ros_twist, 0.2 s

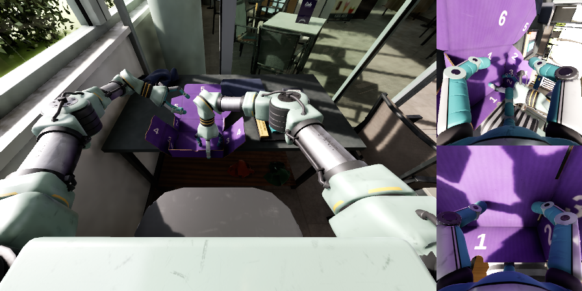R 493 45 822, -17 -1 -99, -49 -87 9, 85, tips 0 -51 147, 43 26 147, -44 25 146. L 659 169 941, 8 -83 -55, 60 -41 69, 74, tips 0 45 146, 39 -22 146, -39 -22 146. Base. Camera 95 2 1402, 58 0 -81, 0 -100 0

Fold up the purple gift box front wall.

right_twist: {linear: {x: 0.000, y: 0.000, z: 0.000}, angular: {x: 0.00, y: 0.00, z: 0.00}}
right_gripper: {position: 0.089}
right_thumb: {thumb_x: 0.000, thumb_y: -0.007, thumb_z: 0.001}
right_index: {index_x: 0.005, index_y: -0.005, index_z: 0.000}
right_middle: {middle_x: -0.001, middle_y: 0.006, middle_z: 0.000}
left_twist: {linear: {x: 0.019, y: 0.001, z: -0.066}, angular: {x: -0.07, y: 0.01, z: 0.05}}
left_gripper: {position: 0.074}
left_thumb: {thumb_x: 0.000, thumb_y: 0.000, thumb_z: 0.000}
left_index: {index_x: 0.000, index_y: 0.000, index_z: 0.000}
left_middle: {middle_x: 0.000, middle_y: 0.000, middle_z: 0.000}
cmd_vel: {linear: {x: 0.000, y: 0.000}, angular: {z: 0.00}}
